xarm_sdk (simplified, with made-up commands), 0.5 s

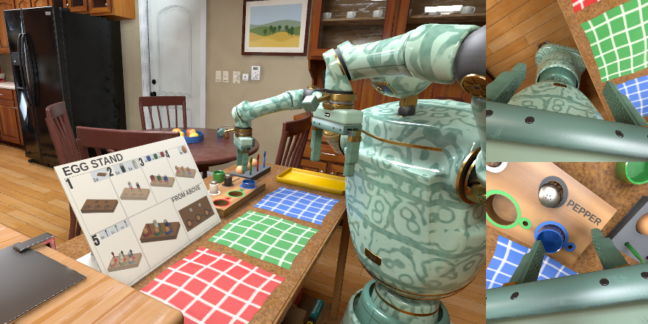R 329 -559 888, 0 0 -100, -10 -99 0, 67. L 348 13 1063, 0 0 -100, 0 -100 0, 110. Base. Camera 788 571 1252, -37 -89 -28, -93 37 4
right.set_servo_cartesian([328.5, -558.5, 887.8, 180.0, 0.2, -5.8])
right.set_gripper_position(521)
left.set_servo_cartesian([348.0, 13.0, 1063.5, 180.0, 0.0, 0.0])
left.set_gripper_position(850)
base.move(0.0, 0.0, 0.0)

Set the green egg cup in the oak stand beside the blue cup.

right.set_servo_cartesian([369.8, -660.0, 886.3, 179.6, 0.2, -5.8])
right.set_gripper_position(544)
left.set_servo_cartesian([348.3, 12.8, 1063.4, 180.0, 0.0, 0.0])
